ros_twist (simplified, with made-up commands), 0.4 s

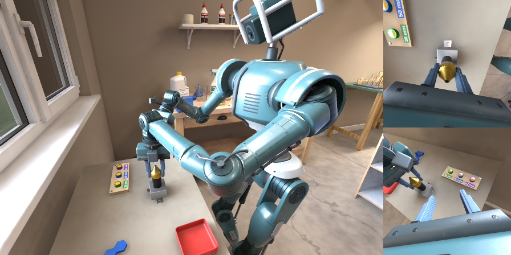R 461 -155 161, 56 47 -69, 64 -77 0, 60. L 470 16 92, 0 1 -100, -98 19 0, 38. Base. Camera 501 592 526, -26 -88 -41, -96 29 -1

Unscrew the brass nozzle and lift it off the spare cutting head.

right_twist: {linear: {x: 0.000, y: 0.000, z: 0.000}, angular: {x: 0.00, y: 0.00, z: 0.00}}
right_gripper: {position: 0.060}
left_twist: {linear: {x: 0.002, y: 0.000, z: 0.001}, angular: {x: 0.01, y: -0.01, z: 0.56}}
left_gripper: {position: 0.000}
cmd_vel: {linear: {x: 0.000, y: 0.000}, angular: {z: 0.000}}
